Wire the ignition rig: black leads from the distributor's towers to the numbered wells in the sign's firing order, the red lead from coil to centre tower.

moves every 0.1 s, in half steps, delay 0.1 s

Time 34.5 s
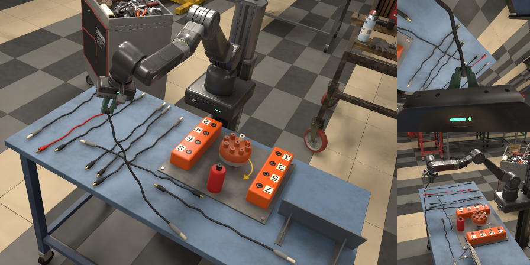C538 R448688501471594515406475476014e519632566

R520446564479564507500
R522448564479564509500
R526452565477564509500
R528454567477564509500
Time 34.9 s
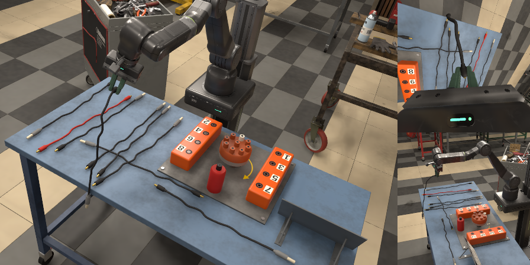C538 R453677515472595513409469527014e524617579

R533452569477564509500
R536452564475562511500
R540454562475562511500
R544458561475562511500
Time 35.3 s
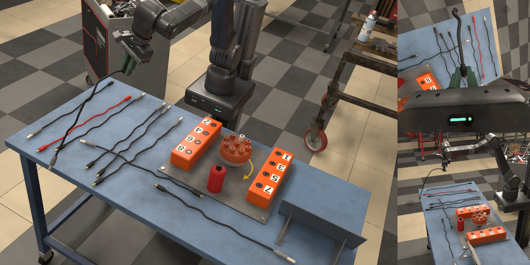C538 R460667529470595509435473571014e532604595

R546462561477562513500
R548464561475562513500
R557474555473560513500
R568484546474554515500
